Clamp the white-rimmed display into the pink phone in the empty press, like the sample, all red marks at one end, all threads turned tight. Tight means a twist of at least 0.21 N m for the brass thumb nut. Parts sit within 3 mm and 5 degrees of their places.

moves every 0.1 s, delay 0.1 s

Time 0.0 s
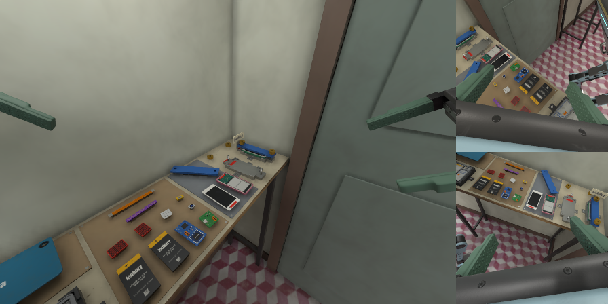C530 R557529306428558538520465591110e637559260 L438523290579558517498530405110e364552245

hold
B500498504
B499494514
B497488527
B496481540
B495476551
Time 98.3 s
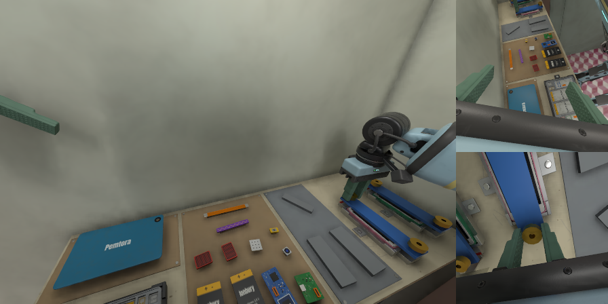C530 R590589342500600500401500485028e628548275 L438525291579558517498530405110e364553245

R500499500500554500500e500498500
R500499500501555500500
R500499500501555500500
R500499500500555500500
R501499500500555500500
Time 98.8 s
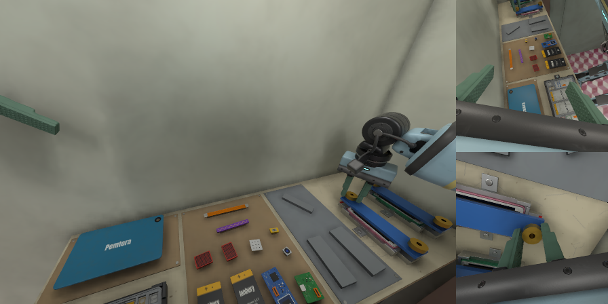C530 R590589342500600500444500583028e628548276 L438525291579558517498530405110e364553245

R501499499500555500500e501497499
R501499499500555500500
R501499499500555499500
R501499499500555499500
R501499499500555499500
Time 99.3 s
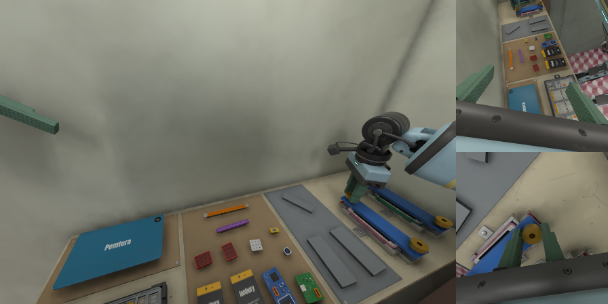C530 R589588342499600500533500594028e628548276 L438524291579558517498530405110e364553245

R501499498501555500500
R501499498501555499500e501498499
R501499498500555499500
R500499498499554500500
R500499498500554500500
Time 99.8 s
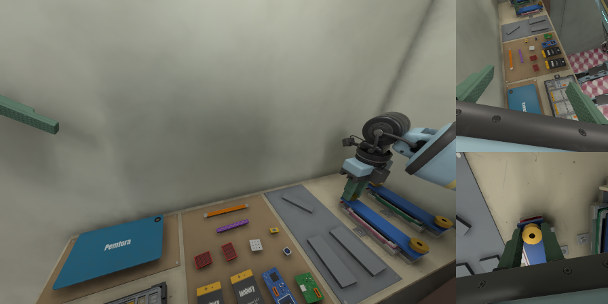C530 R590589342499600500599501511028e628548275 L438524291579558517498530405110e364553245

R500499498500555500500e500498500
R500499498500555500500
R500499498500555500500
R499499498500554500500
R499499498500555500500e500499500
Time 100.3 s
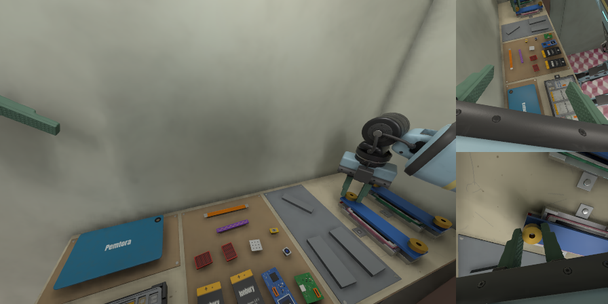C530 R590589342500600501568500427028e628549275 L438525291579558517498530405110e364554244

R499499498500555500500
R499499498500554501500
R499499498500554501500
R499499499500555500500e500498500
R499499499500551500500
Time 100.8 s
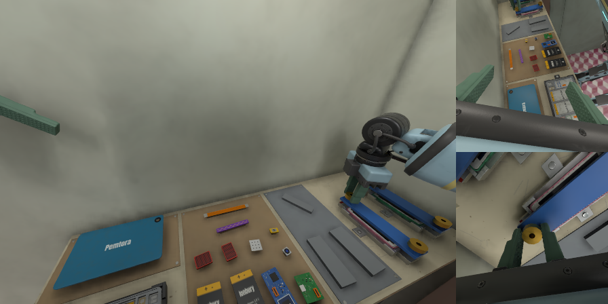C530 R590589342500600500463500407028e628548276 L438525291579558517498530405110e364554245

R499499499500532500500
R499499499500512500500
hold
hold
R499498499500481500510
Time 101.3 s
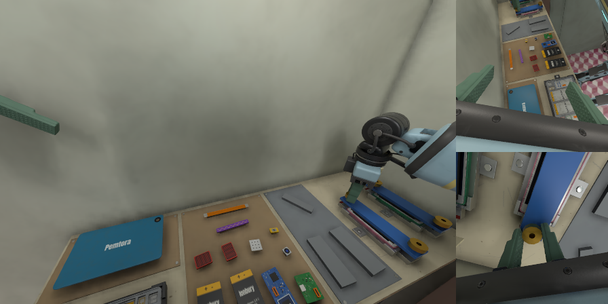C530 R590589342500600500438500421028e628548276 L438525291579558517498530405110e364553245

R499498499500461500507
R499499499500453500500
R500500500500453500500
R500500501500454500500e500498500
R500500500499454500500
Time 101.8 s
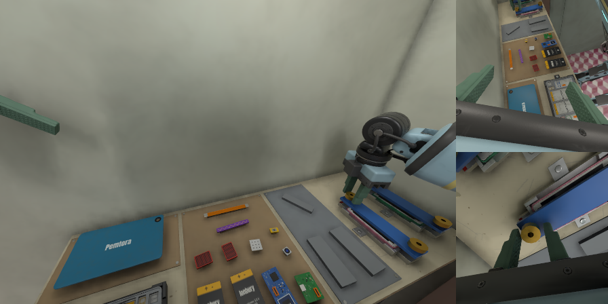C530 R590589342500600500514500401035e628548276 L438525291579558517498530405110e364554245

R500500500499454500500
R500501500500454500500
R500500500500453501500
R500500500500453500500
R500500500500454500500e501497499
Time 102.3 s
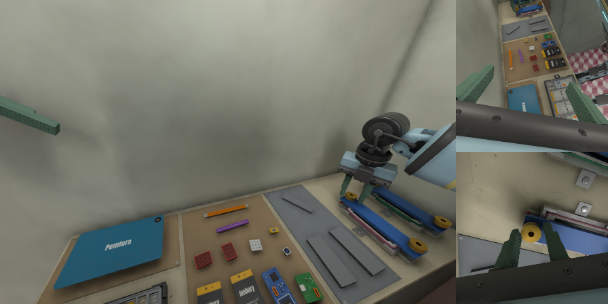C530 R590589342500600500585500448035e628549276 L438525291579558517498530405110e364554245

R500500500500457500500
R500499500500473500500
R500500500500494500484
R500500500500518500500
R500500500500537500500
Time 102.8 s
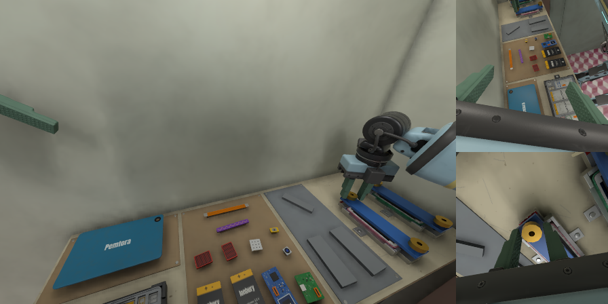C530 R590588341500600500598500481029e628548275 L438524291579558517498530405110e364553245

R500500500500546500500
R500500500500547500500
R501500500500547500500e500497500
R501500500500547500500
R501500500500547499500
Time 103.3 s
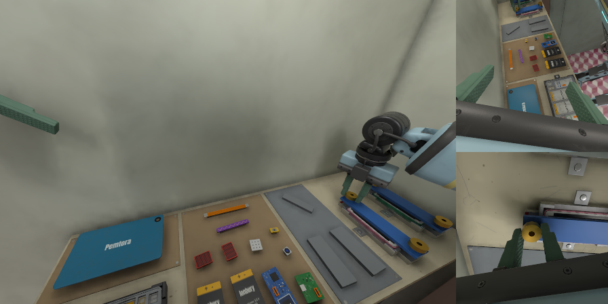C530 R589588342499600500552500414028e628548276 L438525291580558517498530405110e364554245

R501500499500546499500
R500500500500486501500
R500500499500467501500
hold
hold
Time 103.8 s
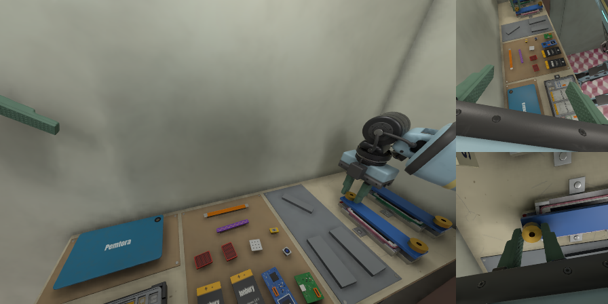C530 R590588342499600500539501408028e628548276 L438525291579558517498530405110e364553245

hold
R500500499500485500510
R500500499500470500507
R499500500500465500500
R499500500500467500500
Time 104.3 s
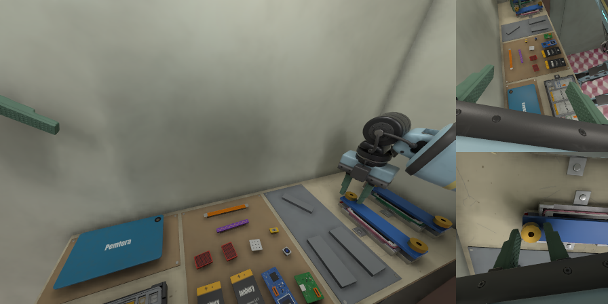C530 R590588342499600500563501422034e628549276 L438525291579558517498530405110e364553245

R500500500500479500500e500497500
hold
hold
hold
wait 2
R500500500500500500480
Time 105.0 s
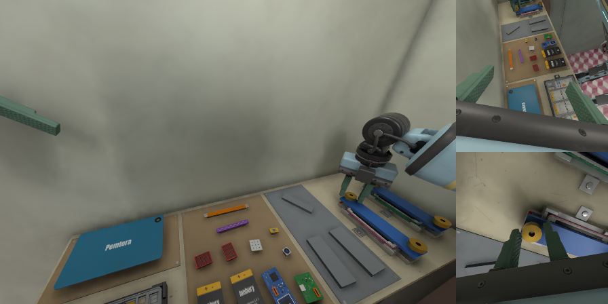C530 R590589342499600500580501440034e628548276 L438525291579558517498530405110e364554245

hold
hold
hold
R500500500500505500500
R500500500500512500500
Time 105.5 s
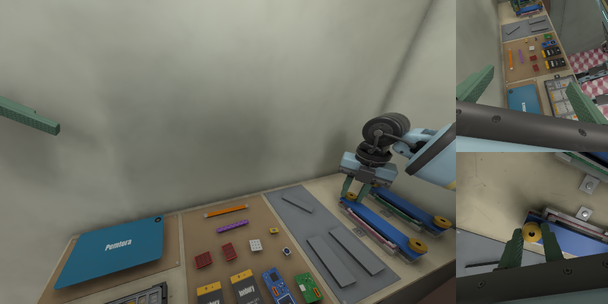C530 R590589342499600500580501440027e628548276 L438525291579558517498530405110e364554245

R500500500500518500500
R500500500500497500500
hold
hold
hold
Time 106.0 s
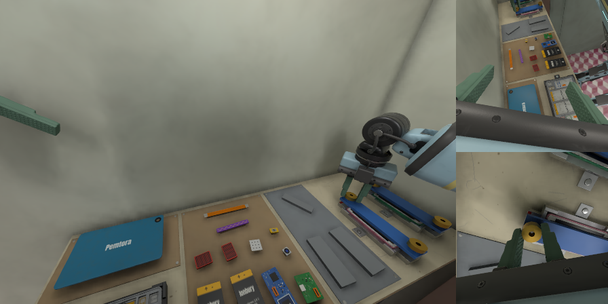C530 R590589342499600500577501437027e628549276 L438525291579558517498530405110e364554245

hold
R500500500500500500510
R500500500500500500509
hold
hold
R500499500500499500500
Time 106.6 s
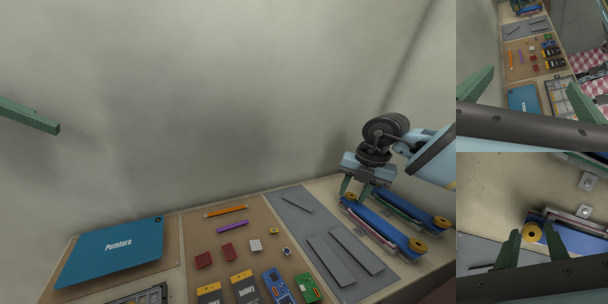C530 R590589342499600500577501437036e628549276 L438525291579558517498530405110e364554245

R500497500500497500500
R500493500500493500500
R500489498500487500500
R502486494500480500503
R504487487500471500500
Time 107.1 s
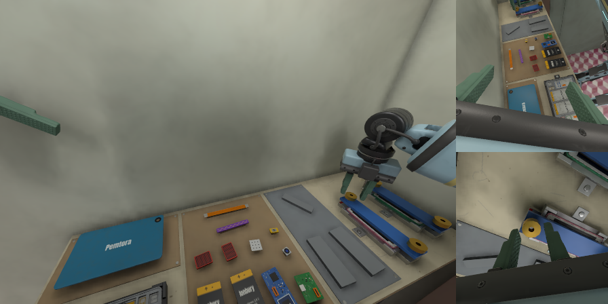C530 R590585341499600500586501449037e628548276 L438525291579558517498530405110e364554245

R506489481500464500500
R509493474500459500500
R510496469500456500500
R511499467499454500500
R510500467499454500500
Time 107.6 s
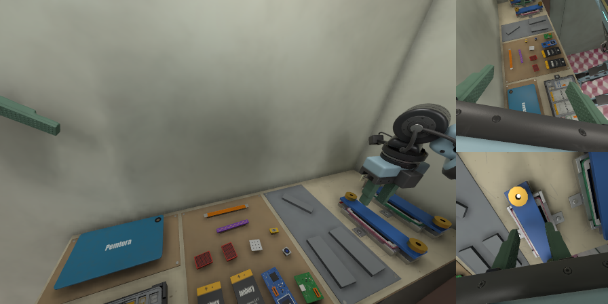C530 R595581326499600501596500529039e636547264 L438525291580558517498530405110e364554245

R510502467500454500500
R510502468500454500500
R510504469499454500500
R510506471499456500500
R508509477499460500500
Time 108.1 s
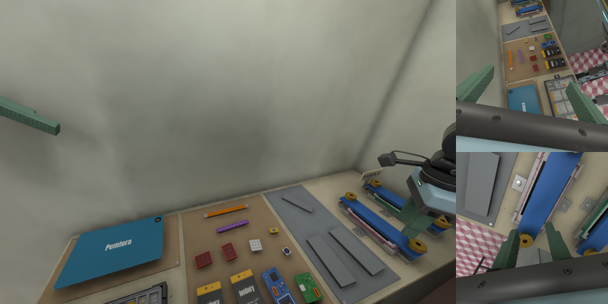C530 R600582311500600501548500588039e642548251 L438525291580558517498530405110e364554245

R505512484499466500500
R502513492500475500500
R501512497500484500500
R500508499500492500500
R500504500500497500483
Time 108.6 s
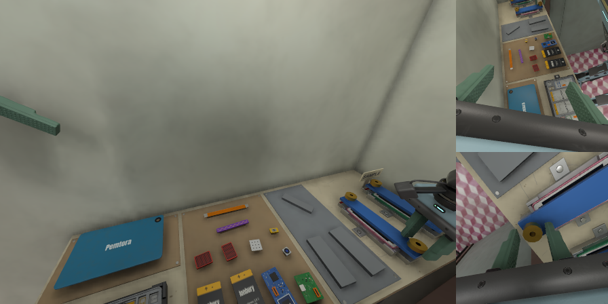C530 R602588305500600500502500600039e645547242 L438525291579558517498530405110e364554245

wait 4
R500500499499500500492
hold
hold
R500500499500521500490
R500500499500542500500
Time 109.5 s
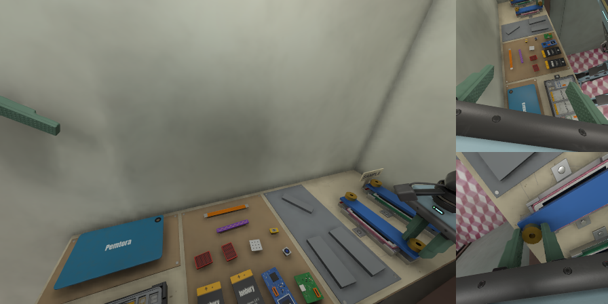C530 R602589305500600500504500600028e645548242 L438525291579558517498530405110e364554245

R500500499500550500500
R500500499500551500500
R500500499500551500500
R500500499500548500500
R500500499500537500500
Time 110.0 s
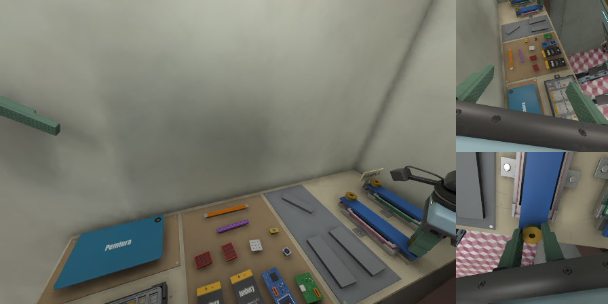C530 R602589305500600500581500558028e645548242 L438525291579558517498530405110e364554244

R500500499500525500500
R500500499500519500500
R500500499500517500500
R500500499500517500500
R500500498500520500500
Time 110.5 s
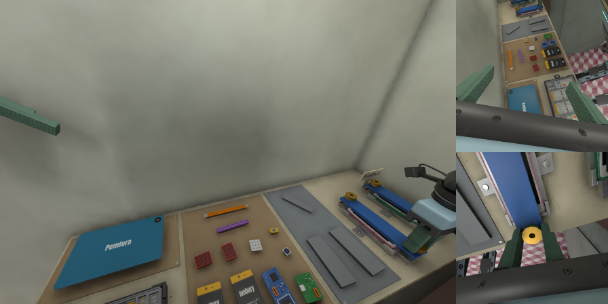C530 R602589305500600500598500519028e645548242 L438525291579558517498530405110e364554245

R500500498500532500500
R500500499500543500500
R499500499500549500500
R499500499500551500500
R499500499500551500500
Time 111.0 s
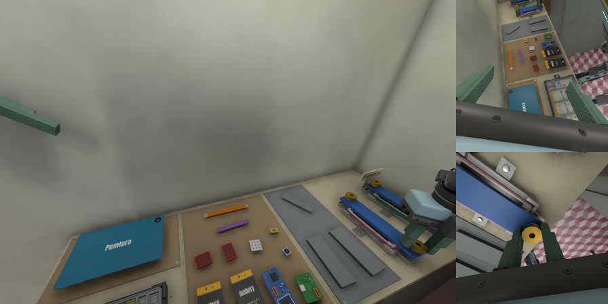C530 R602589305500600501588500452028e645548242 L438525291579558517498530405110e364554245

R499500499500549500500
R499500499500537500500
R499500499500525500500
R499500499500519500500
R499500499500517500500e500496499 Le499500500
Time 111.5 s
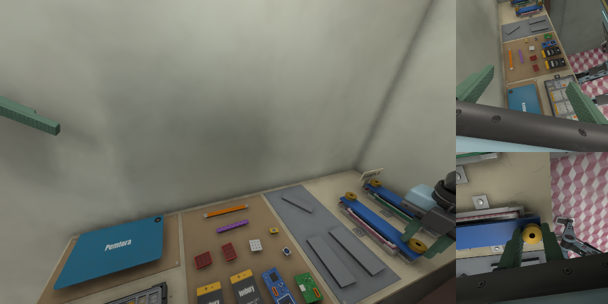C530 R602589305500600500538500407028e645548242 L438525291579558517498530405110e364554245

R499500499500517500500
R499500499500518501500
R499500499500518501500
R499500499500518500500
R499500499500517500500
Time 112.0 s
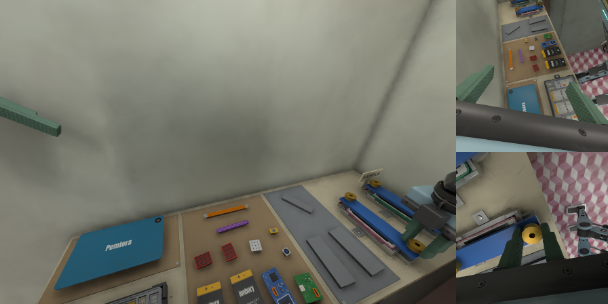C530 R602590305500600500508500400028e645548242 L438525291579558517498530405110e364554245

R499500499500517500500
R499500499500518500500
R499500499500518500500
R500500500500495500500
hold
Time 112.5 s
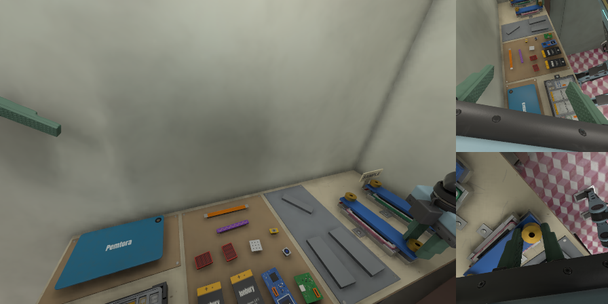C530 R602590305500600500481500402028e645548242 L438525291579558517498530405110e364554245

hold
hold
hold
R501500499500481500510
R501500499499461500506
R501500500499454500500
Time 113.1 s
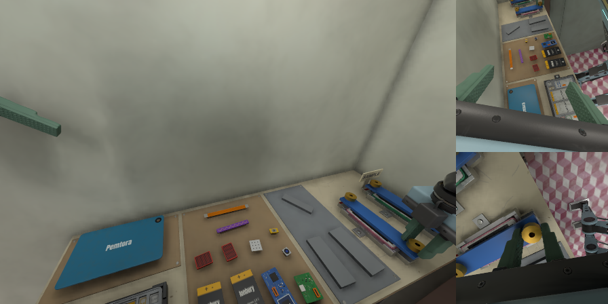C530 R602590305500600500510500400035e645548242 L438525291579558517498530405110e364554245

R500500501500454500500
R500500500500453500500
R500500500500456500500
R500500500500473500500
hold
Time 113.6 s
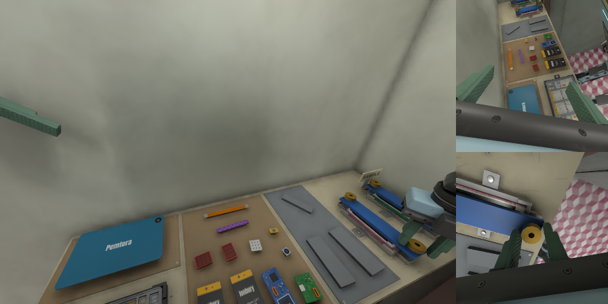C530 R602590305500600500580500439034e645548242 L438525291579558517498530405110e364554245

R500500500500499500500
R500500500500500500500
hold
R500500500500500500481
hold
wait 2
